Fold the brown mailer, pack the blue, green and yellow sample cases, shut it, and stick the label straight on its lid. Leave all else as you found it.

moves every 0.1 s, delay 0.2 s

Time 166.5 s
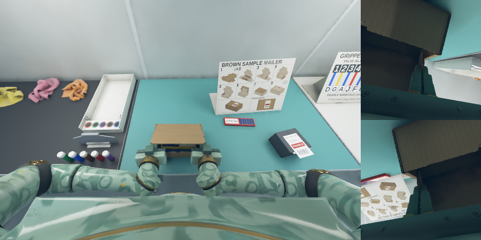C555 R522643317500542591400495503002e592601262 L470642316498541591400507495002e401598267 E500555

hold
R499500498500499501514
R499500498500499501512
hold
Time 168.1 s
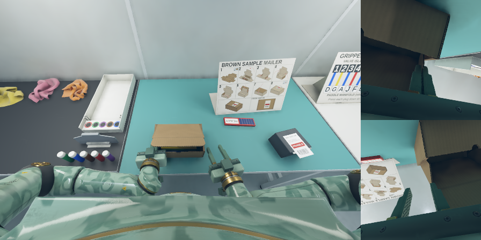C555 R532632305471522593405507468044e612586261 L470642316497541591400506494002e402598267 E500555

R497491501518473493500
R497491500518473492500e511478507
R497491500518474492500e512481500
R498491499518474492503e510483501
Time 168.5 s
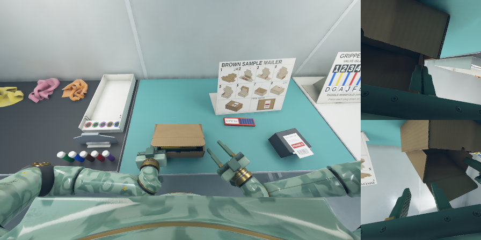C555 R530628305438504578425528440044e617576266 L470642316497541591400506494002e402598267 E500555

R498491498518473493500e506482508
R499492498517473493500e503484510
R499493498518473493500e500484513
R500494498518473492500e496483519
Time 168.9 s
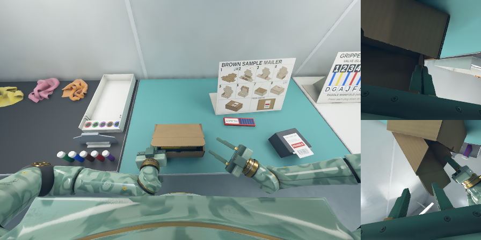C555 R530624304411495545460555427047e620569268 L470642316497541591400506494002e402598267 E500555

R500493498518473493500e492482523
R498493498517475493503e490483524
R490495498513480495500
R479497498509487497490
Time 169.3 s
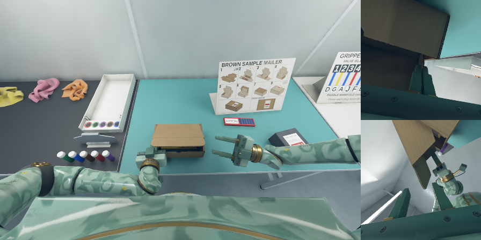C555 R529622303400498509493575434050e617562276 L470642316497541591400506494002e402598267 E500555

R470498499504493499500
R467498500501497499480
R478499500
R492499500500501500480
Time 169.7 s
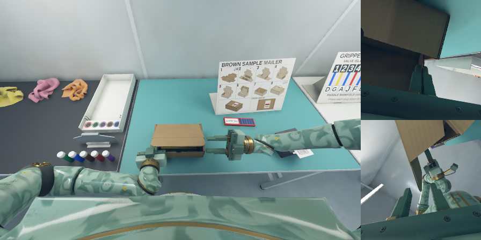C555 R517621303400500499500579438020e611562284 L470642316497541591400506494002e402598267 E500555

L499501501
hold
hold
hold
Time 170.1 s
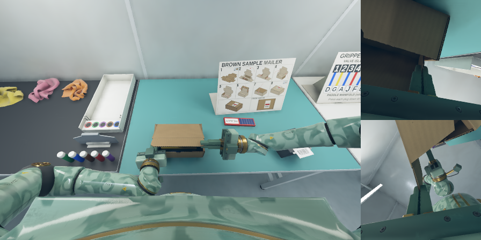C555 R517621303400499500499579439002e611562284 L470643316498541591400506494002e402598267 E500555

hold
L499500501498499501514
L499500501498499501512
hold
L500500500499499500500
L500496490500499500506
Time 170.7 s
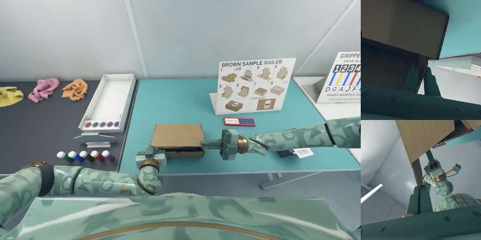C555 R517621303400500500500579439002e611562284 L470643317497542591400506494014e402598267 E500555

L500488474
L489484468499501500522
L472485475498502501500e469485488
L467485488495507502504e459468502
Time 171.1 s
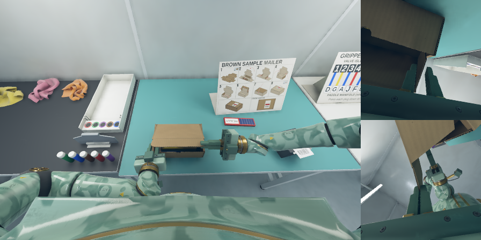C555 R517621303400499500499579439002e610562284 L467638307497543590400506494041e398599261 E500555

L477481502489515503500
L488477509484522505505
L493475511481525506500
L495474510480526506505
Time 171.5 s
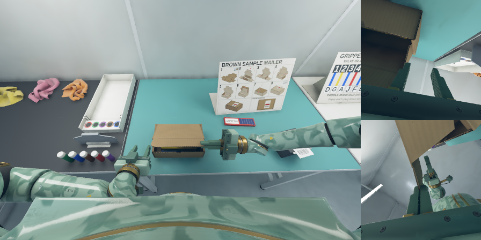C555 R517621303400499500499579439002e611562284 L458630308515558580402501518050e382581265 E500555

L495473510480527505500e474431508
L497475509480527505505
L501478510480526505500
L506482511480526505508
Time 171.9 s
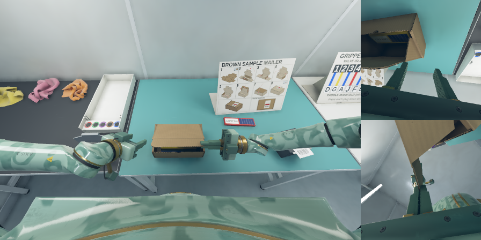C555 R517621303400500500500579439002e611562284 L456621312533580550415502553060e371554270 E500555

L510487513480526505500
L516493514480526505510
L521498515480526505500
L524501515480526506510
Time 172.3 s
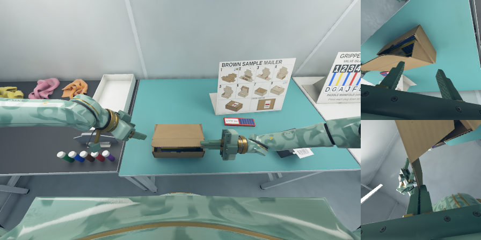C555 R517621303400500500500579439002e611562284 L459617316538591516436513576078e376539281 E500555

R501500500500500500500 L525503515480526506500
L525504514480526505510
L525505514480526505500
L525505515481526505509
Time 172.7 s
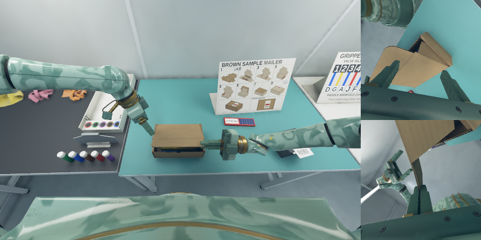C555 R517621303400500500500579439002e611562284 L469619323528593476466533588098e397539299 E500555

L525505515482525505500e577528522
L525508510485521505503e574535511
L526514502489515504500e565536501
L527520494494509503500e550532494
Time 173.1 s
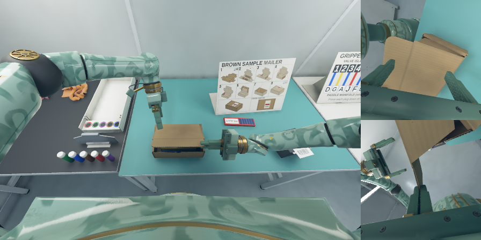C555 R517621303400500500500579439002e610562284 L480621328507583445494555583110e429550309 E500555

L526524487e531529492
L521524485e514525492
L511521487e503521493
R500502499505500500500 L504514491e497515495
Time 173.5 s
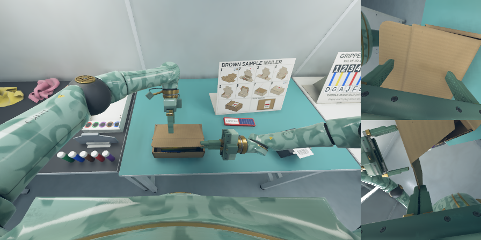C555 R517621303400500500500579439002e610562284 L491630324500580440500560580110e444562306 E500555

R500506498515500500500 L501507496
R500509497523501500500 L500502499502500500500
R500510497526501500500 L500502499502500500500
R500509498527501500500 L499502499502500500500
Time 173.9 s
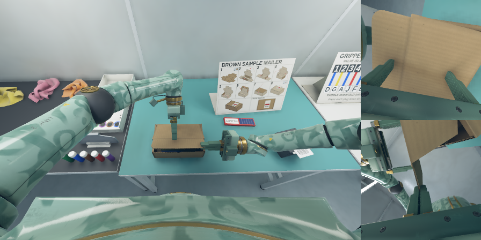C555 R517624302400499499500591459002e610565283 L492633321500581442500558581110e443566305 E500555

R500509499527501499500 L499502498502500500500
R500509500528501499500 L499502498503500500500
R500509501528501500500 L499503498504500500500
R500510502528501500500 L499503497505500500500
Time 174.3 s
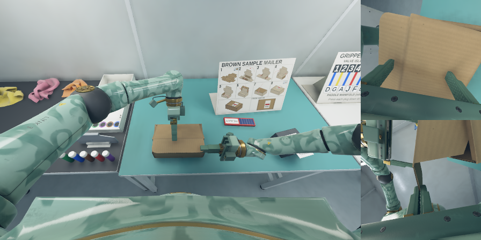C555 R517627300400500499500600490002e610568281 L492634321500583445499555583110e440566305 E500555

R500509502528501500500 L499503497505500500500
R500509503528501500500 L499504497506500500500
R500508503527501500500 L499505497507499500500
R500508504527501500500 L499506496508499500500
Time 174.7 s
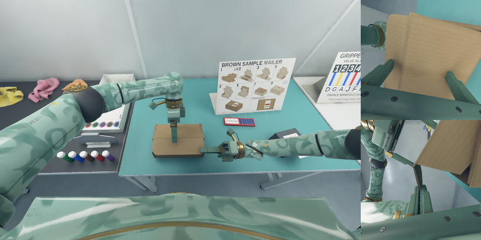C555 R517632301400500499499596529002e609573280 L492634320500588453500547588110e436565305 E500555

R500508505528501500500 L499506496509500500500
R501507505528501500500 L498507496511500501500
R501506506527501500500 L498509496513500501500
R500506507527500500500 L498510495516499501500
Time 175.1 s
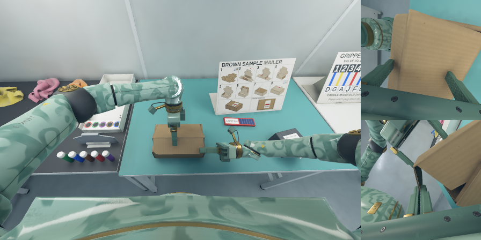C555 R517635303400500500500578563002e607576278 L493636320500594467500533594110e430565305 E500555

R500505508527501500500 L498511496518499500500
R500504506521501500500 L498510497515500500496
L498507498509500500500
R500500500503500500500 L498505500505499501495
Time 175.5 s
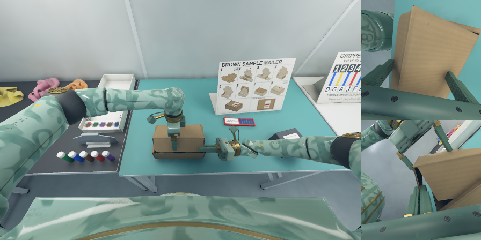C555 R517638306400500500500551586002e605579278 L493639319501600491500509600107e424566304 E500555

L498504502504499501500
R500499499499500500514 L498505502504499501500
R500498499499500500508
R500498499
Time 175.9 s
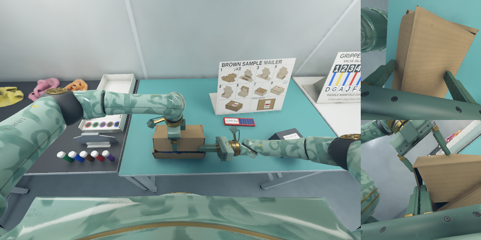C555 R517638307400500500500548588004e605580278 L493640319500600497500503600103e424566304 E500555

hold
R506499499
R516499499
R533500498 L498503503501500500489
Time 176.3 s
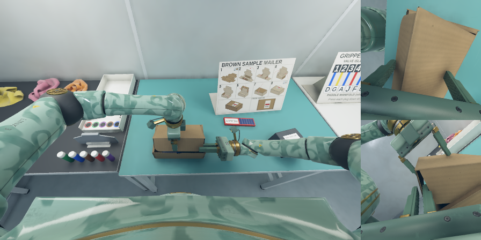C555 R518638307400500500500548588010e606579278 L493640319500600498500502600103e424566304 E500555

R552501499 L497505506502500500500
R550501499 L498506506503499501486
R526500499 L498505505503499501500
L498506502504500500500
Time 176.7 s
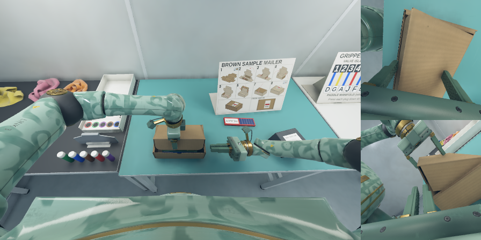C555 R535638307400500500501548588009e611576274 L492641321500600501500499600084e423567304 E500555

L498508501505500500500
L498509499506500500500
L498509499506499500500
L498510498506499500503
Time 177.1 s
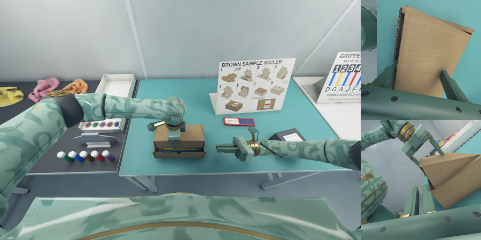C555 R536638306400500500500548588009e612576274 L492643321500599511500489599084e423568303 E500555

L498510497505500500500
L498508497503500500500
hold
hold
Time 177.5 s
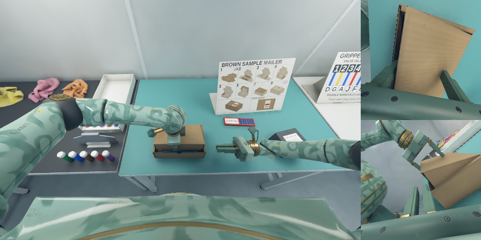C555 R536638306400500500500548588009e612576274 L492646320500598518500482598088e422570302 E500555

hold
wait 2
L499503496495499501511
L499502493492499500522
L499500492491500500500
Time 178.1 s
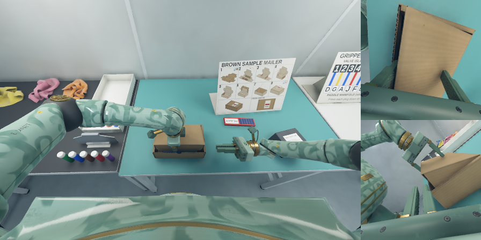C555 R536638306400500500500548588009e612576274 L492646319500599516499484599110e423570302 E500555

L499499492491500500500
L499503492492500500500
L500508494494500500500
L500511495496500500500
